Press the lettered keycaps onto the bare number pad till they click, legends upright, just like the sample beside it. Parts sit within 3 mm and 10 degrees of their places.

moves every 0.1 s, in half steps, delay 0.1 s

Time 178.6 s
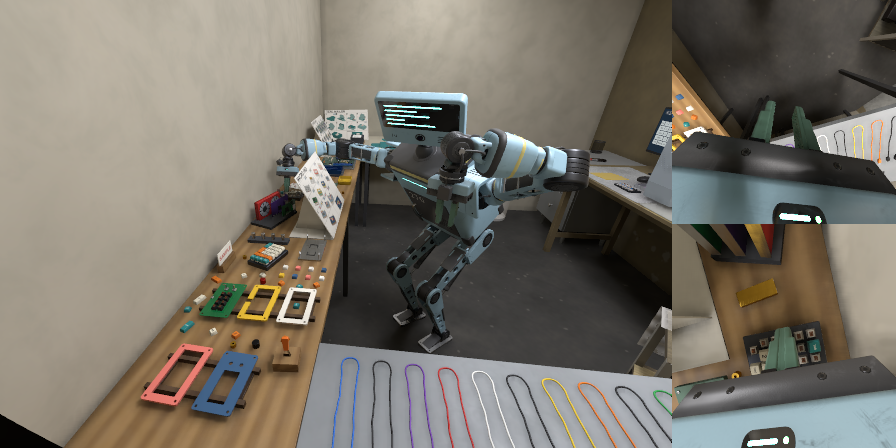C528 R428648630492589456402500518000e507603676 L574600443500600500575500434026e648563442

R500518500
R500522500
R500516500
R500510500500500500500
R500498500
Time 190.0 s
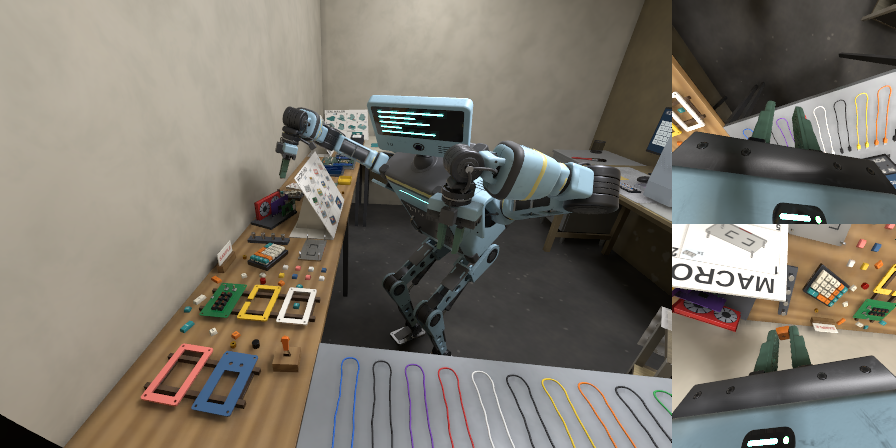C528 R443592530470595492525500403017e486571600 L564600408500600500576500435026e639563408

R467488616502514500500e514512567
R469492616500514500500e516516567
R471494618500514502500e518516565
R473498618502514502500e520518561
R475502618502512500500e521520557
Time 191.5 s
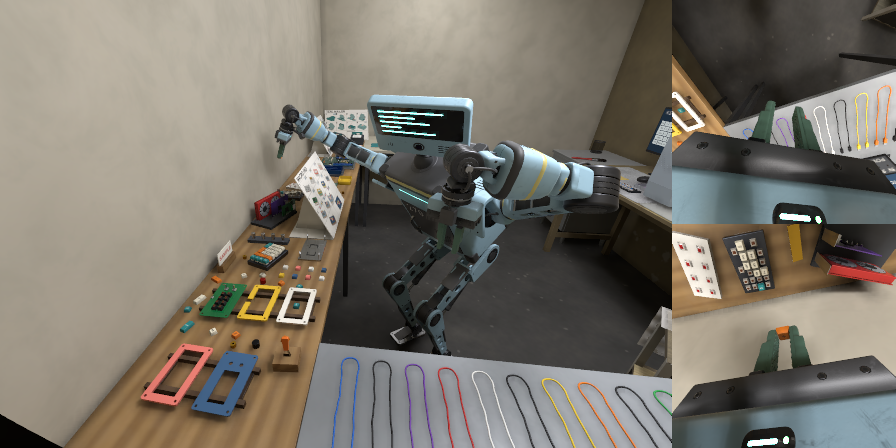C528 R425601628466594504489500401017e503593646 L564600408500600500576500435026e639563408

R504592574500506504500
R505604556500504502500
R504612538500504502500
R503606522
R503590512
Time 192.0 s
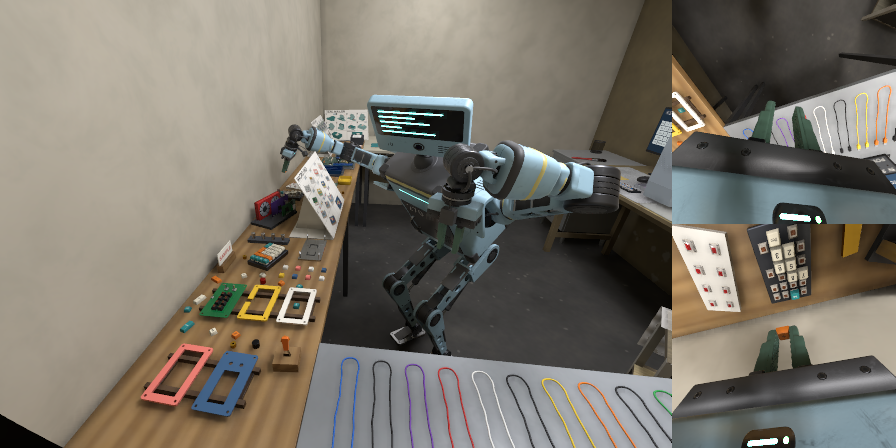C528 R425628646464593506483500401017e516604657 L564600408500600500576500435026e639563408

R502566504
R502548500
R500536500
R500526500
R500518500
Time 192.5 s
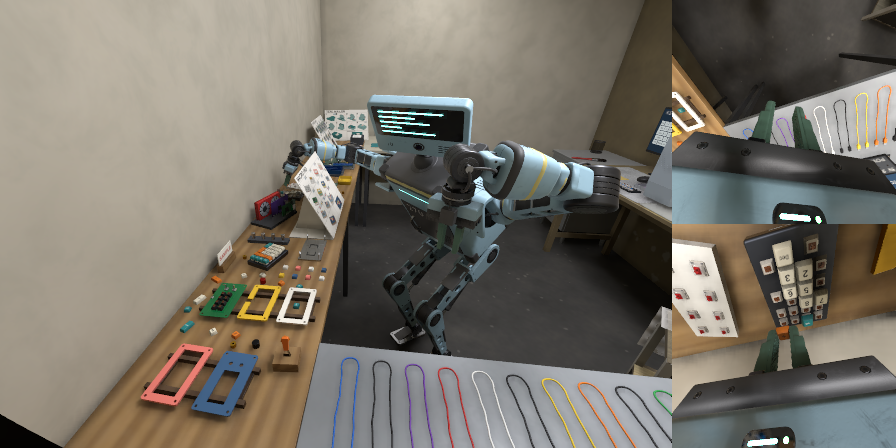C528 R425645647464593506483500401017e520606660 L564600408500600500576500435026e639563408

R500510500
R500504500
hold
hold
hold
R500506500
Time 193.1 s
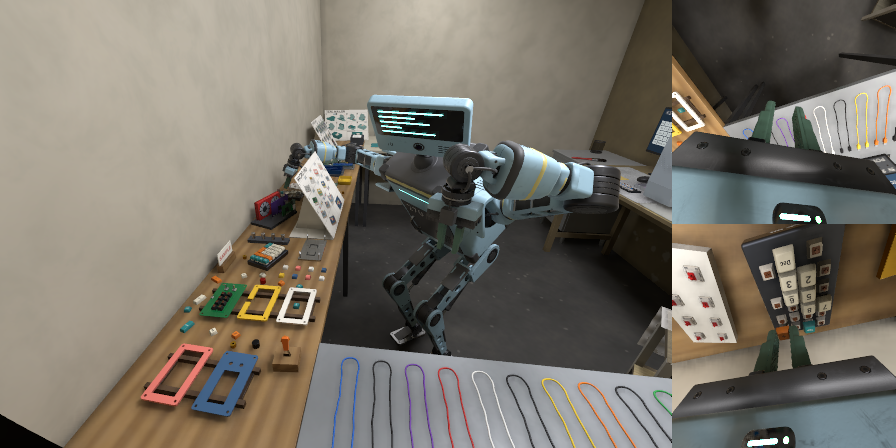C528 R425648648464593506483500401017e520606660 L564600408500600500576500435026e639563408

R502512500500502498500
R502516500
R500516500
R500512500
hold
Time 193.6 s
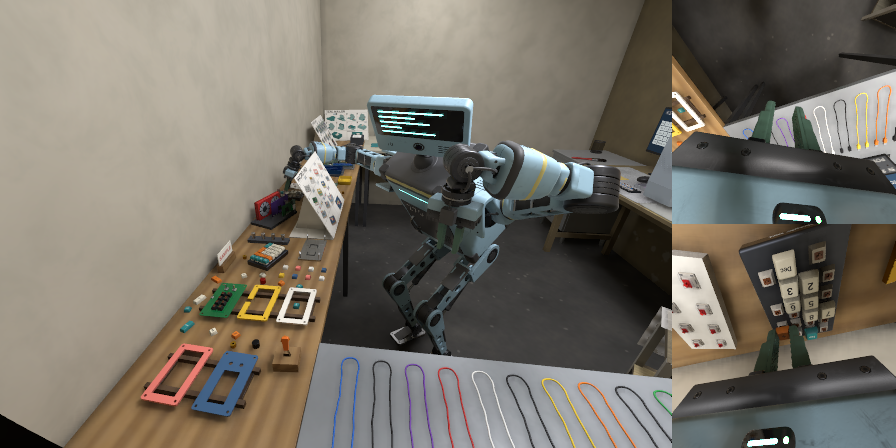C528 R426652647465593507482500402017e520606660 L564600408500600500576500435026e639563408

hold
hold
R498500500500500502510
R498500500500500502505
hold
hold
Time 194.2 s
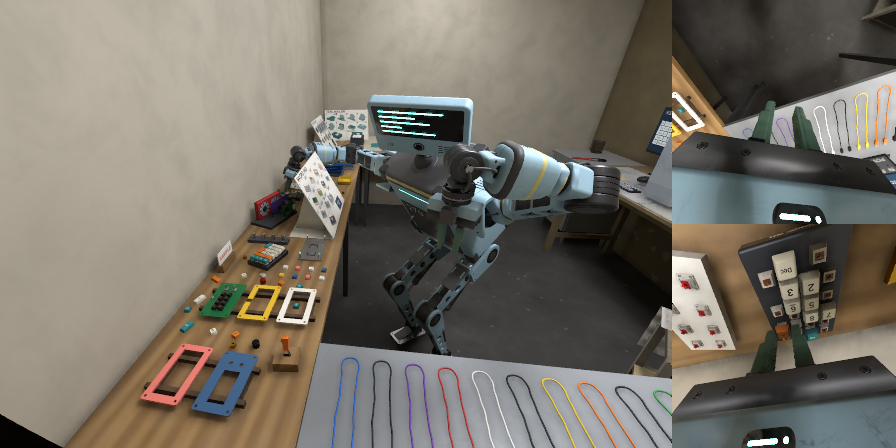C528 R426652648464593507482500402022e521607660 L564600408500600500576500435026e639563408

R496494500
R490482501
R490480503
R496490502
hold
R500500500
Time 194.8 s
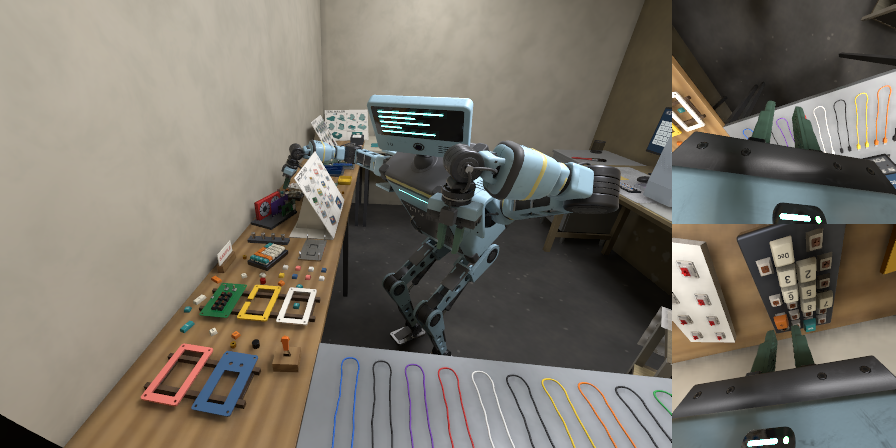C528 R424649648464593507482500402022e519606660 L564600408500600500576500435026e639563408

hold
R500500500500500500478
hold
R500500500
hold
R500506500
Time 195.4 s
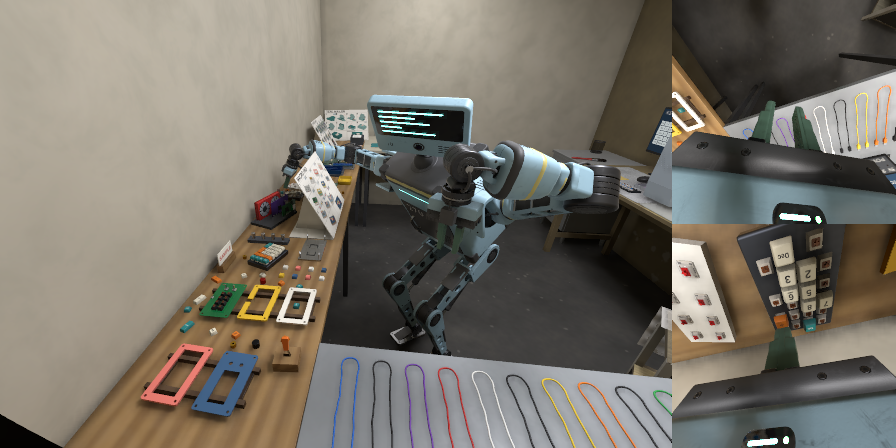C528 R424649648464593507482500402000e519606660 L564600408500600500576500435026e639563408

R500518500
R500522500
R500518500500500498500
R500512502
R500500502
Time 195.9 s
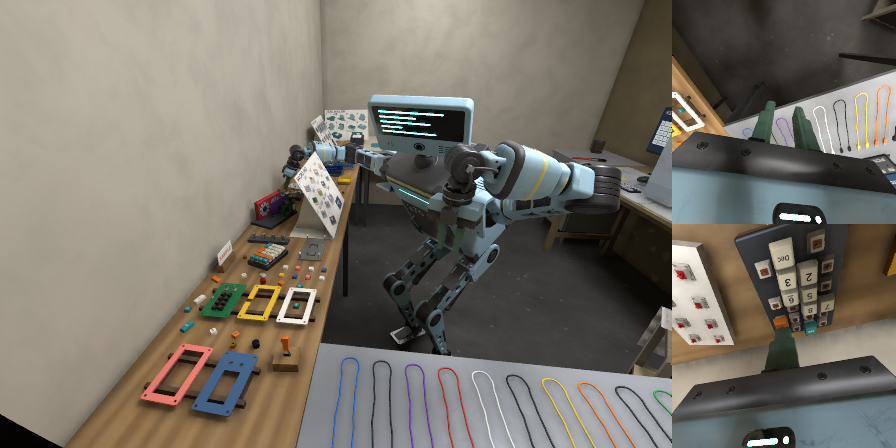C528 R424650648464593507482500402000e519606660 L565600407500600500576500435026e639563408

R500494502
R500492500
hold
hold
hold
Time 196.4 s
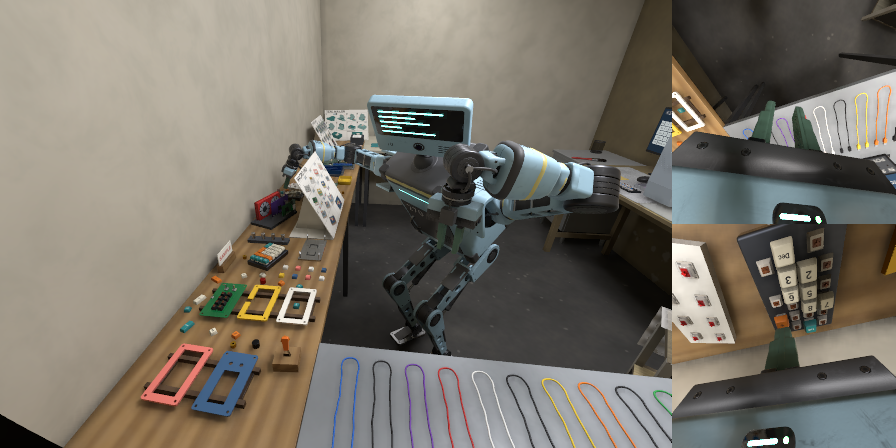C528 R424649648465593507482500402000e519606659 L564600408500600500576500435026e639563408

R496474500500496498526
R490444499500492496500
R479414489498486492500
R473396476497480486500
R473396449499484484500e426454438 Le500500500
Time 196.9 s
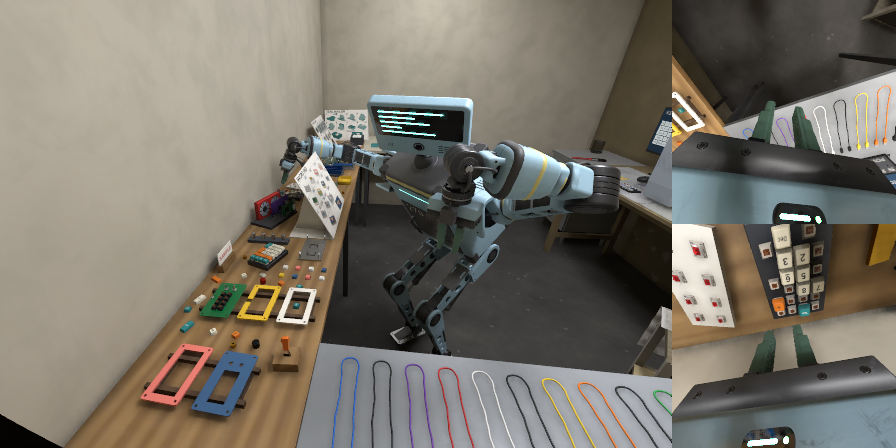C528 R422638647467594503488500401026e514604656 L564600408500600500576500435026e639563408

R480404427501492482500
R491410408501500482500
R500428398501508484500
R506440393499516486500
R512448389499520486500
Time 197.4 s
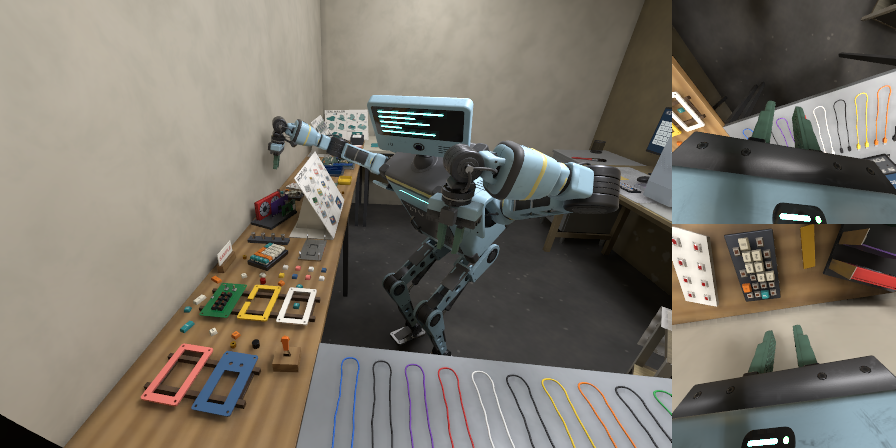C528 R418613626483599501494500400026e496592638 L564600408500600500576500435026e639563408

R515456385499524488500
R519462383497526488500e476466439
R521470383497530488500e482462439
R523472382495532490500e484460439
R525476382495534490500e490462438
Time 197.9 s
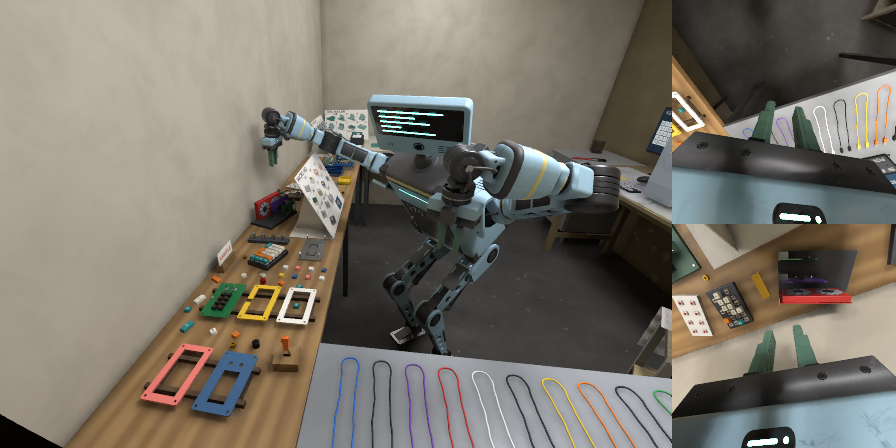C528 R423601595495600502470500404026e488582621 L564600408500600500576500435026e639563408

R527480382495536490500e490468436
R527484382494538492500e490476438
R529488382494538492500
R529492382494540492500
R529496380492542492500
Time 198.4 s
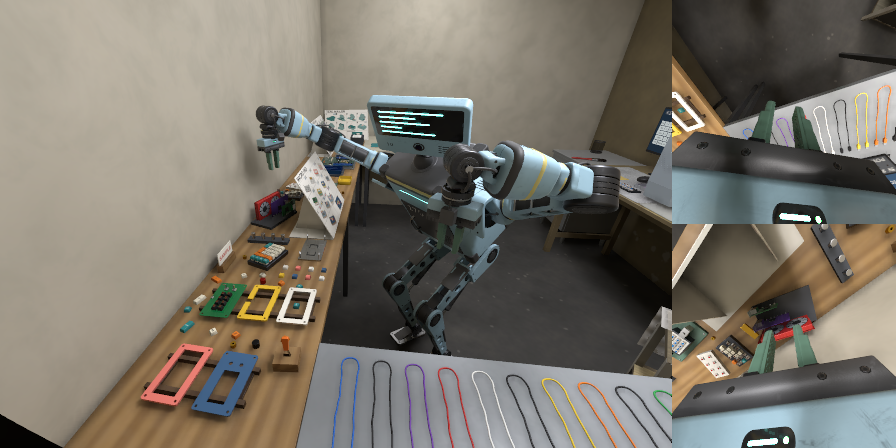C528 R430595562504600497440500420026e486574603 L564600408500600500576500435026e639563408

R531500380492542492500
R531502382492544494500
R531506384490546495500
R531510384490546497500
R531516384490546497500
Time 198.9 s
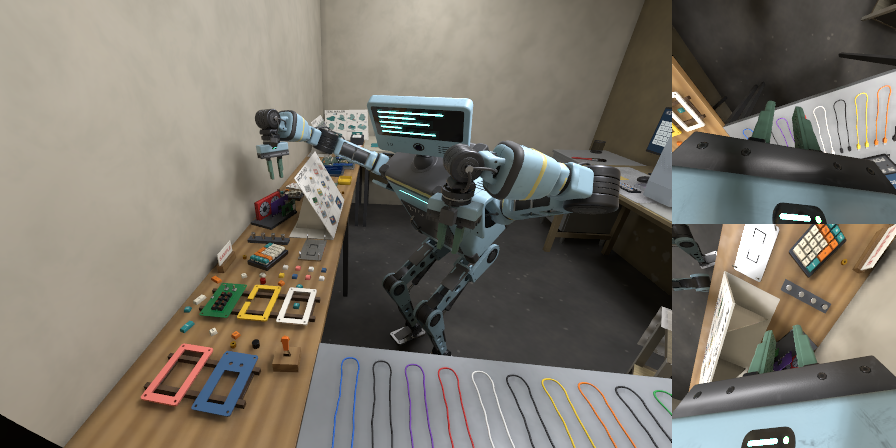C528 R439596529507599487413500451026e484573586 L564600408500600500576500435026e639563408

R531520384488546497500e503500454
R530524388488548499500
R530530388488550499500
R528538390486550501500
R524546392486550503500
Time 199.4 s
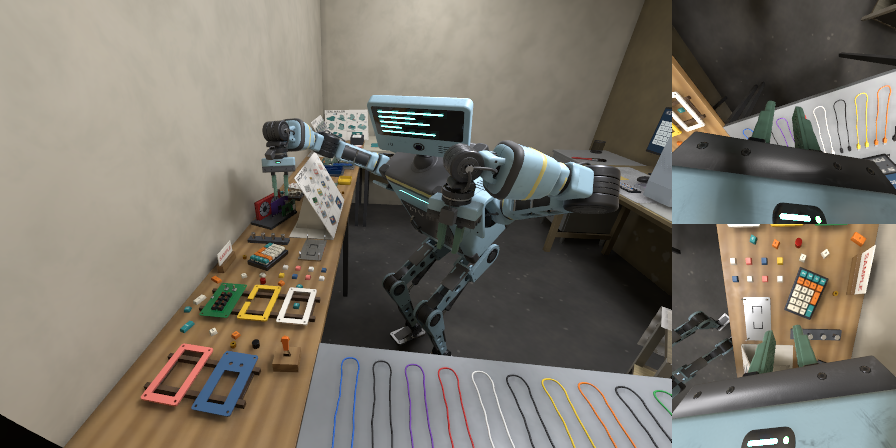C528 R448602497502597475400500495026e485574572 L564600408500600500576500435026e639563408

R522554399486550503500
R520566401486548505500
R513576409486546507500
R507588417486542507500e509524455
R500598430488536507500
